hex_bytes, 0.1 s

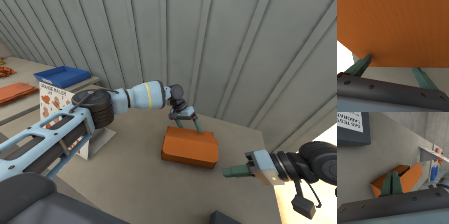R 184 371 146, -73 67 15, -66 -74 7, 2. L 110 441 388, 42 86 -30, -65 51 56, 106. Base. Camera 534, 0 64 77, 100 0 0

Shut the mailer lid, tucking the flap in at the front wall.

80F8888A59AE83684AFFF800800800800800800099800800800
